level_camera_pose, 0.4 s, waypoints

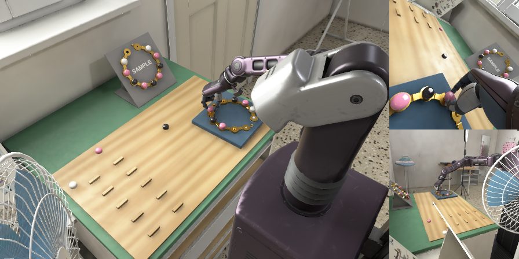R 56 739 839, 0 100 0, -99 0 17, 9, tips 13 25 104, 13 54 105, 6 38 53, -8 36 46, -19 35 42. Base. Camera 793, 0 71 70, 100 0 0
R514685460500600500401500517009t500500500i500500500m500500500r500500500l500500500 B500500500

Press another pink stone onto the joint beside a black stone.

R514685460500600500401500517000t501511497i502490497
